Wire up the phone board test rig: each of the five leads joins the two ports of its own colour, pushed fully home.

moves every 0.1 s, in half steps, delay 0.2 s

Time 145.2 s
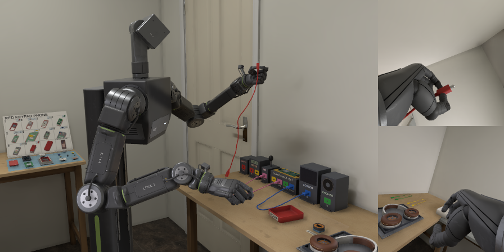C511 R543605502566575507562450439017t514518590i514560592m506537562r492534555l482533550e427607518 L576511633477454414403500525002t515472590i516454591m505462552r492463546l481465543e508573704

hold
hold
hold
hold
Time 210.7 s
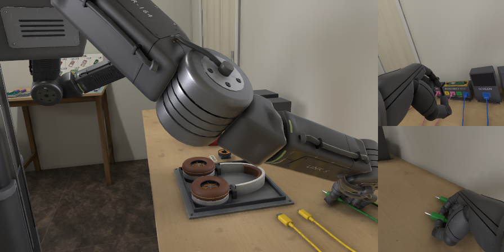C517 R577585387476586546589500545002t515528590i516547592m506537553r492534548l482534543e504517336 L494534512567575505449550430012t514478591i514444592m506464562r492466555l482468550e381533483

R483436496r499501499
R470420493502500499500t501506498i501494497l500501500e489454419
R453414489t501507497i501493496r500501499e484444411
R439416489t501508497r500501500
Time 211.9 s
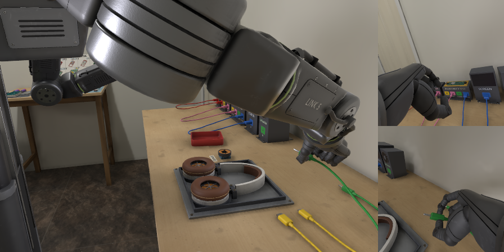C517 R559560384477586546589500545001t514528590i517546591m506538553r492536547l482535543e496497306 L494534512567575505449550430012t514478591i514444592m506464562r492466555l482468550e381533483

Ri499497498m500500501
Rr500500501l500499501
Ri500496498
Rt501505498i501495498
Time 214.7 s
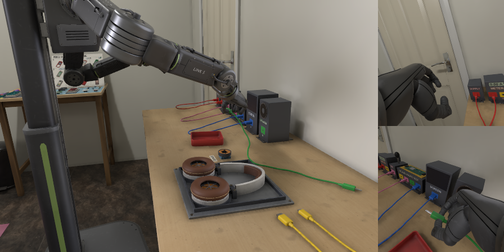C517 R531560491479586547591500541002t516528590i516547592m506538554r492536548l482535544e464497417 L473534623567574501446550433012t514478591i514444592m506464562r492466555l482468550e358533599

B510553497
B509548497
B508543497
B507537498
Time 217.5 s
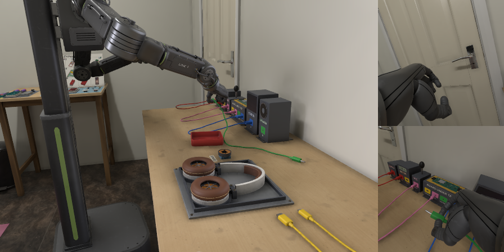C517 R523560528480586547592500539002t516528590i516547592m506538554r492536548l482535544e455497455 L467534661567575500444550434012t514478591i514444592m506464562r492466555l482468550e352533640

hold
R508500479500506500500
R517502455500516500500
R521506435498534500500
R517510431498550500500
R509512434500558500500
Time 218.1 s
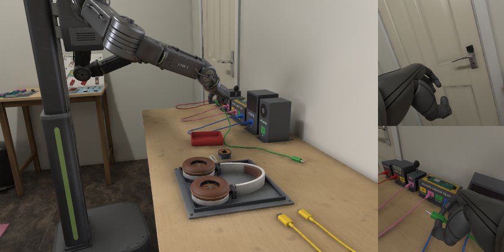C517 R526561520486586549596500527002t515528590i516547592m506538554r492536548l482535544e454495453 L468534661567575500444550434012t514478591i514444592m506464562r492466555l482468550e352533640

R506510440500560498500
R506510444500562500500i501494496
R510512447500566498500t500506498i501493496m500500499
R510512445500568498500t501507497i502492495r500500499l500500499
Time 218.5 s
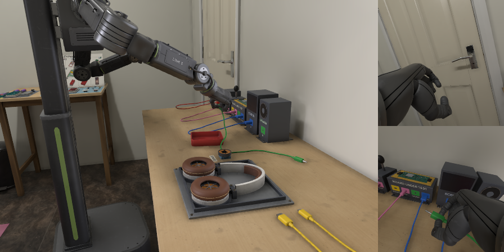C517 R528563511502586551600501495002t515527590i516547592m506538554r492536548l482535544e449494450 L467534661567574500444550434012t514478591i514444592m506464562r492466555l482468550e352533640

R510514445498568498500t501509497i502491495
R510516447498566500500t502510496i502490494
R512518449498566500500m500500499
R514518451498566500500
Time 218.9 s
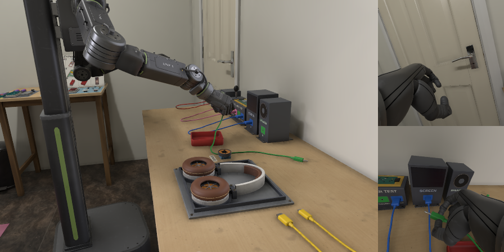C517 R531566501522586546590500456001t515528591i517546592m506538553r492536547l482535543e440506452 L467534661567575500444550434012t514478591i514444592m506464562r492466555l482468550e352533640

R513520455498568500500t501509496i502492495r500501500
R517522457500568500500e500564558
R521524459500566502500t500508497
R531526460500566502500
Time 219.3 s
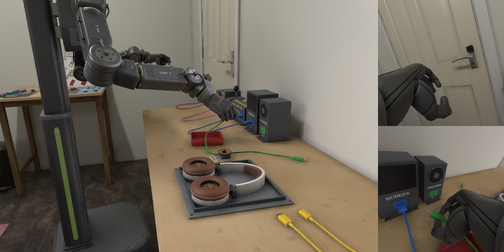C517 R535570491540586531561500421002t516528591i518546592m506538553r492536547l482535543e436518460 L467534661567575500444550434012t514478591i514444592m506464562r492466555l482468550e352533640

R539530465498564502500t501508497
R550536472498556500500
R560538480498544500500
R561534492500526502500t502507497
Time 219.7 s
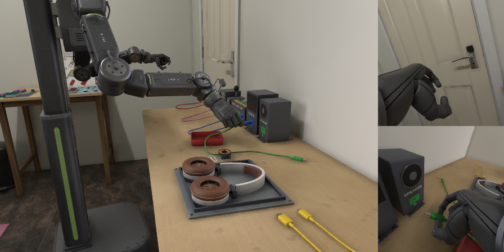C517 R542575484548586516532500405001t515528591i519546592m506538552r492536547l482535543e443526473 L467534661567575500444550434012t514478591i514444592m506464562r492466555l482468550e352533640

R556526502
R536516505i498493495
Rt502507497
hold
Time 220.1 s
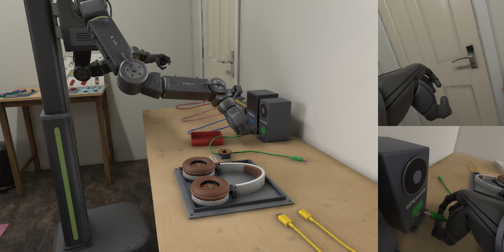C517 R552580483549587511521500402002t515528591i517546592m506538552r492536547l482535543e454526484 L468534661567575500444550434012t514478591i514444592m506464562r492466555l482468550e352533640

Rt501506498i501495498
Rt500505498i501497498m500500501
Rr500499501l500500501
Rm500500502
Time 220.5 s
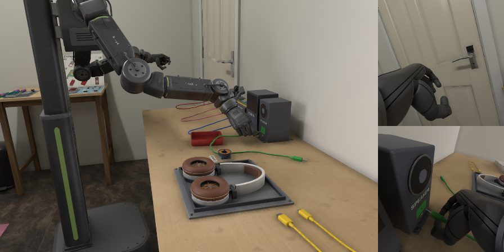C517 R553581483549587511521500402002t516527591i516546592m506538553r492536547l482535543e454526485 L467534661567574500444550434012t514478591i514444592m506464562r492466555l482468550e352533640

Ri500495498
Rt500507497i501493497
R500498500t501512494i502489494
R502496500t501515492i503486491
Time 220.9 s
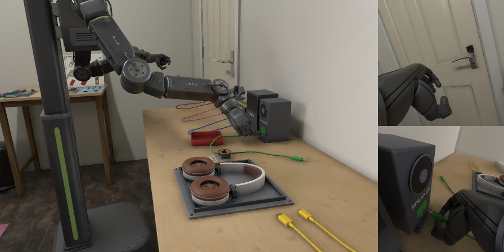C517 R553581483549587511521500402002t516528591i515547592m506538554r492535548l482535544e454526485 L467534661567574500444550434012t514478591i514444592m506464562r492466555l482468550e352533640

Rm500500499r499501499
R502496502t502515492l500500499
hold
R502498500m500500499r500500499
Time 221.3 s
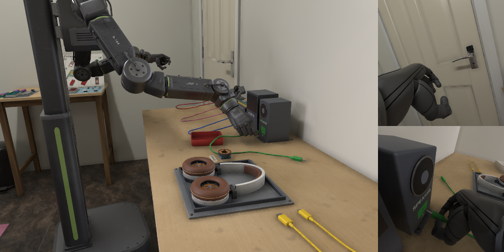C517 R553580483549587511521500402001t516528590i516546592m506538554r491536548l481535543e455526485 L467534661567575500444550434012t514478591i514444592m506464562r492466555l482468550e352533640

hold
hold
hold
hold
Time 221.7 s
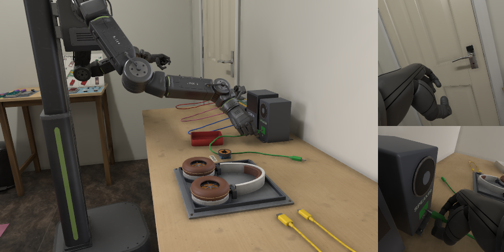C517 R554580483549587511521500402001t516528590i516546592m506538553r491536547l481535543e455526486 L467534661567575500444550434012t514478591i514444592m506464562r492466555l482468550e352533640

hold
R498498502
R500498504
R502498504
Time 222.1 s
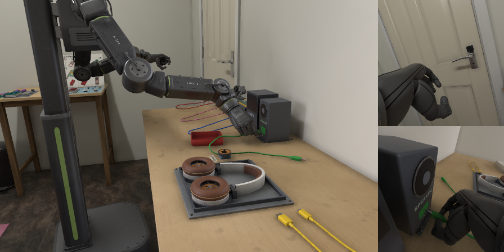C517 R554580483549587511521500402001t516528590i516546592m506538553r491536547l481535543e455526486 L467534661567575500444550434012t514478591i514444592m506464562r492466555l482468550e352533640

R502498502
R504496502
hold
R504496500
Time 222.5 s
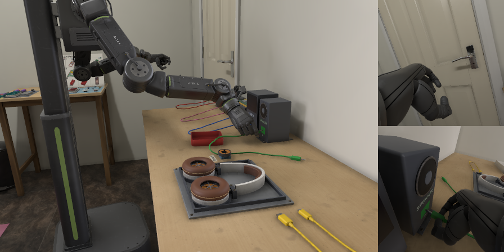C517 R555580484549587511521500402001t516528590i516546592m506538553r491536547l481535543e456526487 L467534661567575500444550434012t514478591i514444592m506464562r492466555l482468550e352533640

R504498500
hold
hold
Rt501516491i503485490
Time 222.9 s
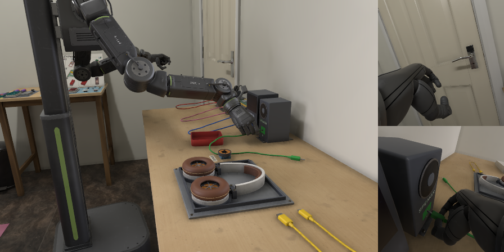C517 R555580484549587511521500402001t516528590i516546592m506538553r491536547l481535543e457526487 L467534661567574500444550434012t514478591i514444592m506464562r492466555l482468550e352533640

Rt502519489i504482487
Rt503522486i505480484
R500496500t502518490i504483488m500500499l500501500
R504494500t502516491i504485489
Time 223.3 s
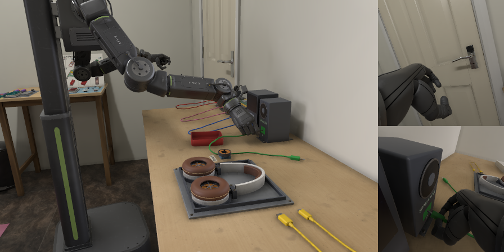C517 R555580484549587511521500402001t516529590i516546592m506538553r491536547l481535543e457526487 L467534661567575500444550434012t514478591i514444592m506464562r492466555l482468550e352533640

R508492501t502519489i504482487
R510492503t503521486i505480484
R512494503t504524484i506478482l501500500
R512496505t504526481i506476479
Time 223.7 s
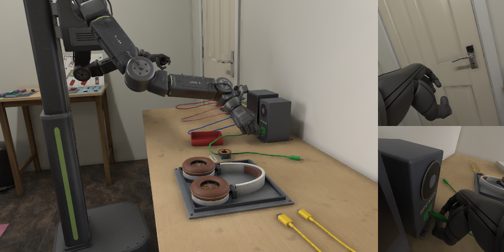C517 R556579484548587511521500402001t515529590i516546592m506538552r491536547l481536543e458525488 L467534661567574500444550434012t514478591i514444592m506464562r492466555l482468550e352533640

R512496505t505528478i507475475
R514496505500500498500
R516496505t506527479
R514498505m500500501
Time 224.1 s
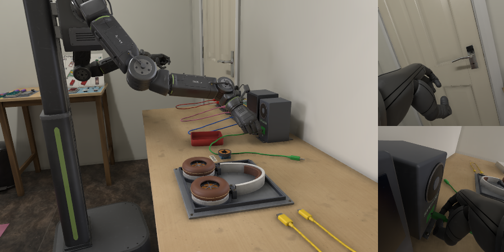C517 R558579485549587510521500402000t514530590i515547592m506538552r491536547l482536543e459525489 L467534661567574500444550434012t514478591i514444592m506464562r492466555l482468550e352533640

hold
hold
hold
hold
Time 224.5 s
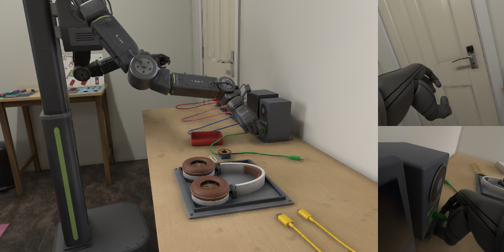C517 R558579485549587510520500402000t514530590i515547592m506538553r491536547l482536543e460524490 L467534661567574500444550434012t514478591i514444592m506464562r492466555l482468550e352533640

R512498503
hold
R514498505
R516498507
hold
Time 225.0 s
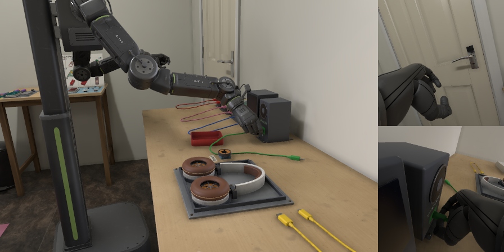C517 R558579485549587510520500402000t513531590i515548592m506538553r491536547l482536543e460524490 L467534661567574500444550434012t514478591i514444592m506464562r492466555l482468550e352533640

R514498505
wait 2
R506498502t503514492i503484490
R500498500t501500500i500499500
R498498500t500499500i500501500
R494498500t500499500i500501500
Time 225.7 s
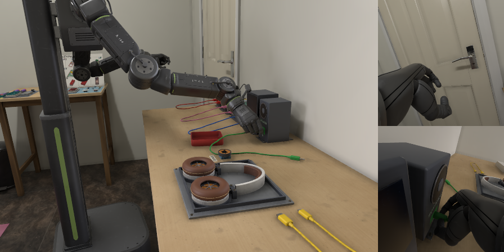C517 R559579485549586510520500402000t512530589i515548592m506538553r491536547l482536543e460524490 L467534661567574500444550434012t514478591i514444592m506464562r492466555l482468550e352533640

R488498499500500502500t500498500i500501500
R482498497500502504500t500498500i500502500e493498487
R480498495500502506500t500498500
R480498495498502506500t500499500i499501499
